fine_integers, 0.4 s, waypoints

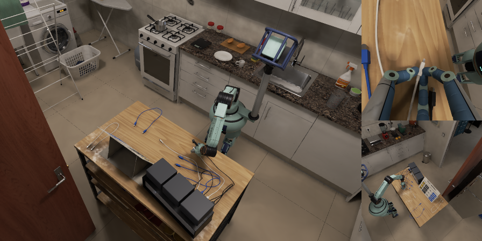R 454 28 42, -31 -59 -75, -88 48 -2, 4, tips 0 -14 146, 9 4 146, -1 6 143. Base. Camera 1499 601 1574, -57 -40 -72, -62 78 6
45409,2786,4176,12536,-21389,5016,385,0,-1437,14600,882,395,14556,-137,558,14270,0,0,0

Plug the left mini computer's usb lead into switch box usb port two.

48748,5401,13704,16475,-23672,6101,173,0,215,13744,-1027,-607,13197,1103,-685,13232,17,1,-2
